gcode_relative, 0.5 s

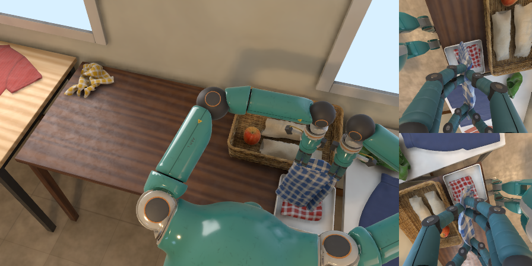R 355 -253 1089, 2 -6 -100, -96 26 -4, 0, tips 0 -11 146, 12 6 147, -12 4 147. L 376 -148 1086, 2 -4 -100, 96 -27 3, 0, tips 0 9 146, 12 -6 147, -12 -6 147. Base. Camera -289 40 2050, 56 14 -81, 26 -96 2

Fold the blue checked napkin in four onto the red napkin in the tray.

T1 G91 G1 X-7.5 Y39.6 Z1.6 A0.7 B0.2 C-15.6 S0.3
T2 G91 G1 X24.6 Y27.1 Z2.6 A0.6 B0.1 C-15.6 S0.0
